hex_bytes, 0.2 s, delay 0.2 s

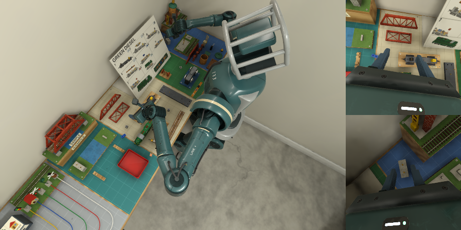R 76 985 1077, -30 83 47, 85 0 53, 39. L -96 908 435, -52 76 39, 61 1 79, 70. Base. Camera 1057, 10 90 42, 99 -11 0

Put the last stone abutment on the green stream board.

7C77EE8EC80B7FA808A628008008008008008005C7800800800
